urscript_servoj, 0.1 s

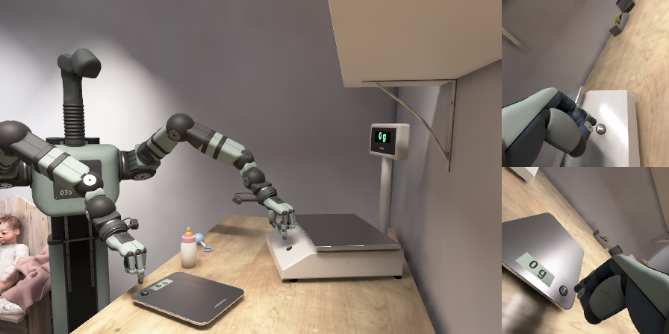R joints 117 -8 47 82 30 18 -18, 601 98 53, 24 9 -97, 89 38 26, 0, tips 18 37 67, 15 40 105, 5 37 62, -9 34 56. L joints 123 11 -49 81 -39 12 8, 608 499 100, 25 6 -97, -93 -25 -26, 0, tips 18 -37 68, 14 -41 105, 6 -36 62, -8 -34 55. Torso joints 709. Camera 1393 -48 415, -87 48 -12, 48 87 1
servoj([2.0372, -0.1350, 0.8161, 1.4313, 0.5159, 0.3059, -0.3217]) # right
rq_move(255) # right
set_thumb([0.018, 0.037, 0.067]) # right
set_index([0.015, 0.040, 0.105]) # right
set_middle([0.005, 0.037, 0.062]) # right
set_ring([-0.009, 0.034, 0.056]) # right
servoj([2.1548, 0.1894, -0.8541, 1.4157, -0.6746, 0.2166, 0.1353]) # left
rq_move(255) # left
set_thumb([0.018, -0.037, 0.068]) # left
set_index([0.014, -0.041, 0.105]) # left
set_middle([0.006, -0.036, 0.062]) # left
set_ring([-0.008, -0.034, 0.055]) # left
set_torso([0.709])

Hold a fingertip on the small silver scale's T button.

servoj([1.9951, -0.1637, 0.7997, 1.3867, 0.5022, 0.3151, -0.3270]) # right
set_middle([0.005, 0.036, 0.062]) # right
set_ring([-0.009, 0.033, 0.056]) # right
servoj([2.1459, 0.1926, -0.8489, 1.4141, -0.6705, 0.2243, 0.1340]) # left
set_index([0.014, -0.040, 0.105]) # left
set_middle([0.005, -0.036, 0.063]) # left
